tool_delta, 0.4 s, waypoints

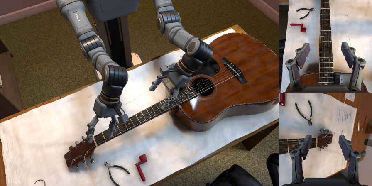R -170 742 300, -31 81 -50, -72 -55 -43, 70. L 39 737 446, -58 77 -28, -44 -1 90, 80. Camera 935, -4 84 54, 100 4 0

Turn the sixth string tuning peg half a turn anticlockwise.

done
